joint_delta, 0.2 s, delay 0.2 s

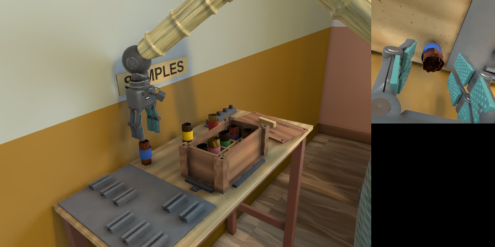R joints 133 -2 27 84 -22 -55 30, 822 25 119, 0 0 -100, -5 100 0, 57. Torso joints 504. Camera 125 539 507, 65 -65 -40, -73 -68 -6

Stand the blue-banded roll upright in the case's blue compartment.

R465490490482496521498500
